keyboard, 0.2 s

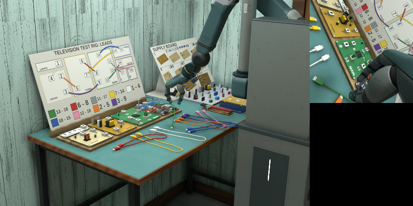R 88 589 1827, 5 98 17, -95 0 30, 12, tips 15 28 124, 15 65 125, 6 44 74. Base. Camera 698, 0 31 95, 100 0 0

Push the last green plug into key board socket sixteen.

> a5 f26 s17 q2 x1
